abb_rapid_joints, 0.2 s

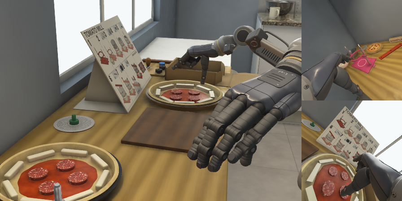R joints 41 27 -28 94 23 -59 -13, 604 -317 956, 38 -4 -93, 93 5 38, 70, tips 15 -11 123, 15 104 124, 6 44 74, -10 40 66, -21 39 59. L joints 28 25 14 134 164 97 -173, 355 485 1085, 28 29 -91, -44 -81 -39, 96, tips 15 12 123, 21 -106 124, 4 -106 125, -13 -107 122, -28 -104 102. Torso joints 604. Base. Camera 304 924 1322, 31 -88 -35, -94 -34 2
T_ROB_R: MoveAbsJ [40.8,27.0,-28.0,94.2,23.1,-59.2,-13.0], vmax, fine, tool0;
T_ROB_R: g_MoveTo 70.3;
T_ROB_R: Set_thumb [15.2,-11.4,123.1];
T_ROB_R: Set_index [14.9,104.2,124.2];
T_ROB_R: Set_middle [6.2,43.6,74.3];
T_ROB_R: Set_ring [-9.8,40.3,65.6];
T_ROB_R: Set_little [-21.4,39.0,59.2];
T_ROB_L: MoveAbsJ [28.3,25.1,13.7,133.6,164.2,96.9,-172.8], vmax, fine, tool0;
T_ROB_L: g_MoveTo 96.0;
T_ROB_L: Set_thumb [15.0,12.0,123.1];
T_ROB_L: Set_index [21.1,-105.7,124.2];
T_ROB_L: Set_middle [4.0,-106.2,125.3];
T_ROB_L: Set_ring [-12.5,-106.9,121.5];
T_ROB_L: Set_little [-28.1,-104.4,102.2];
Set_torso [604.3];
Set_base [0.0,0.0,0.0];

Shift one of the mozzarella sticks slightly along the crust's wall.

T_ROB_R: MoveAbsJ [40.8,27.2,-28.2,94.0,23.6,-59.1,-13.8], vmax, fine, tool0;
T_ROB_R: g_MoveTo 68.6;
T_ROB_R: Set_thumb [15.2,-6.0,123.6];
T_ROB_R: Set_index [15.0,101.4,124.6];
T_ROB_R: Set_middle [6.3,43.7,74.6];
T_ROB_R: Set_ring [-9.9,40.4,65.7];
T_ROB_R: Set_little [-21.1,38.9,59.1];
Set_base [-0.1,-0.1,0.0];
